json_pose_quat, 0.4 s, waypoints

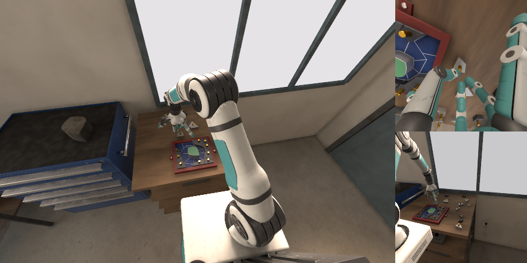R 619 201 83, 3 -3 -100, 89 -45 4, 16, tips 0 -16 146, 113 -37 129, 9 13 146, -9 13 146, -106 -34 136. Base. Camera 17 177 804, 61 -10 -79, -16 -99 0
{"arm": {"position": [0.619, 0.201, 0.083], "rotation": [0.019, 0.851, 0.525, 0.007], "gripper": 0.016, "thumb": [0.000, -0.016, 0.146], "index": [0.113, -0.037, 0.129], "middle": [0.009, 0.013, 0.146], "ring": [-0.009, 0.013, 0.146], "little": [-0.106, -0.034, 0.136]}, "base": [0.000, 0.000, 0.000]}

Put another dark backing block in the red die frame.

{"arm": {"position": [0.772, 0.172, 0.082], "rotation": [0.041, 0.784, 0.619, 0.032], "gripper": 0.015, "index": [0.113, -0.036, 0.129], "middle": [0.010, 0.013, 0.146], "ring": [-0.010, 0.013, 0.146], "little": [-0.110, -0.035, 0.132]}}
